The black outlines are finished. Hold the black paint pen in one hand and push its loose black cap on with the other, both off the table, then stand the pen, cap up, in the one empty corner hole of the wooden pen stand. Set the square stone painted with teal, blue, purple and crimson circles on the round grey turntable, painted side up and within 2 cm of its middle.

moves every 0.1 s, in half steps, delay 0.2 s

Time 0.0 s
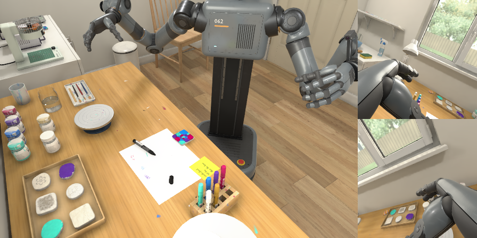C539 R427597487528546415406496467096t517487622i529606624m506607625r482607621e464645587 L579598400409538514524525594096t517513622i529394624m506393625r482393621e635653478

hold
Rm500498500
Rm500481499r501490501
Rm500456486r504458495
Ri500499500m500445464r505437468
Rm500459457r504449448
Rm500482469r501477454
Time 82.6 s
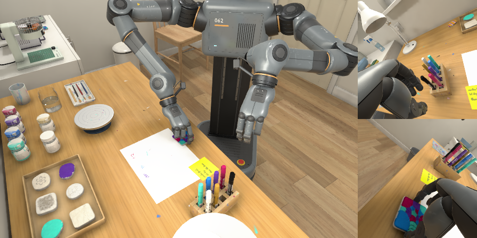C539 R495674434499600501549501413039t516509623i527584625m506544565r487541558e439581518 L542627386500600496544503590023t517473623i525434625m506434624r487460566e632604448

R500482500
R500486500500500500500
hold
hold
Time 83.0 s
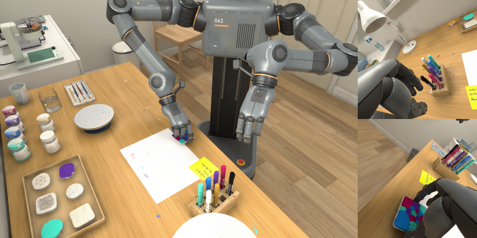C539 R495672434500600501549501413039t516509624i527584625m506545563r486543556e439579519 L541627386500600496544503590023t517473623i525434625m506434624r487460566e632604447

hold
R501482502
R497466502
R475458506500506500500
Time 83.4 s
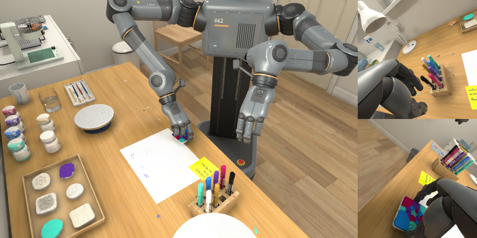C539 R495671434500600501549501413039t517509624i527584625m506545563r486543556e439578519 L541627386500600496544503590023t517473623i525434625m506434624r487460566e632604447

R452460514500514500500
R426468521500520500500 L498500501
R409476525500522500500
R403482526500524500500
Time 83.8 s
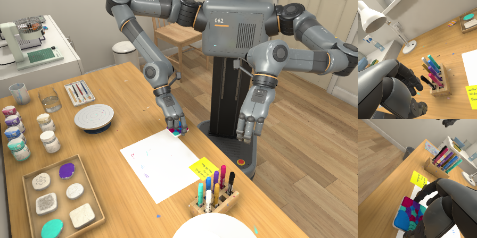C539 R486662437500600501541501409039t517509624i527584625m506545563r486543556e437573529 L542627386500600497544503590023t517473623i525434625m506434624r487460566e632604448

R401484527500524500500
R402484529501524502500
R401484527501524502500
R403482526500524500500
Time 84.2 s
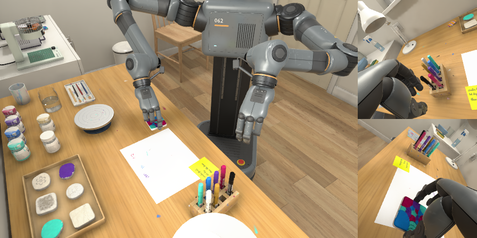C539 R465659443500600501524501403039t517509624i527584625m506545563r486543556e436573545 L541627386500600497544503590023t517473623i525434625m506434624r487460566e632604447

R401484527500526500500
R401484527501526502500
R401486527501524502500
R401490527500524500500
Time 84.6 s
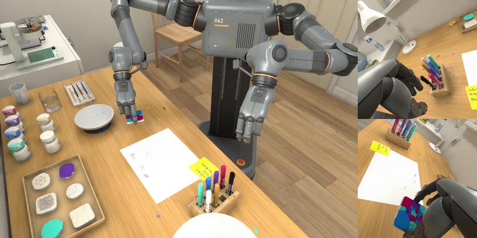C539 R446656449500600501508501400039t517509624i527584625m506545563r486543556e436573554 L541627386500600496544503590023t517473623i525434625m506434624r487460566e632604447

R399496528500524500500
R401500527501524502500
R406504527501524502500
R415506523500522500500
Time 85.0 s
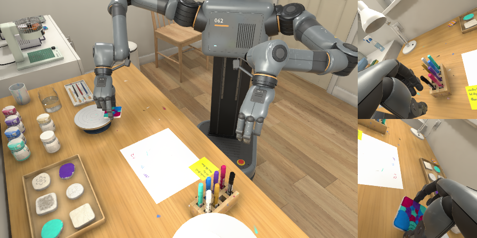C539 R425654455500600501491501400039t517509624i527584625m506545563r486543556e438573561 L541627386500600496544503590023t517473623i525434625m506434624r487460566e632604447

R427508520500518500500
R448516514501514502500
R469522508501508502500
R486516504500504500500
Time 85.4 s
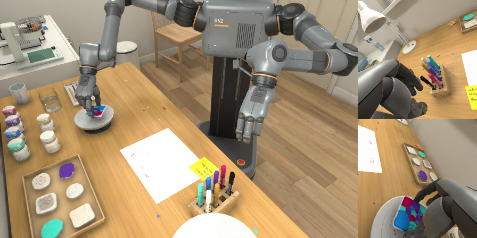C539 R408656460500600501476501403039t517509624i527584625m506545563r486543556e438573562 L541627386500600496544503590023t517473623i525434625m506434624r487460566e632604447

hold
hold
hold
hold
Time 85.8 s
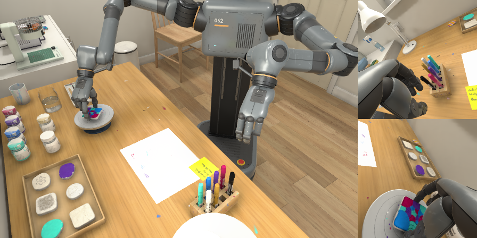C539 R405659460500600501473501404039t517509624i527584625m506545563r486543556e437574561 L541627386500600496544503590023t517473623i525434625m506434624r487460566e632604447

hold
R502500503
R503502508
R501504509
R501504509
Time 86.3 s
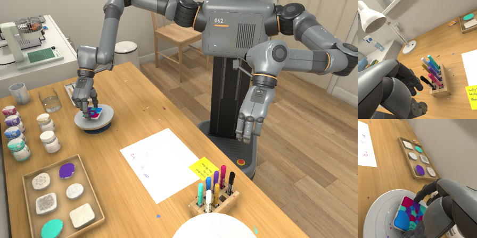C539 R405659461500600501473501404039t517509624i527584625m506545563r486543556e437574561 L541627386500600496544503590023t517473623i525434625m506434624r487460566e632604447

R500506504
R501508502
R501510502
R501510502
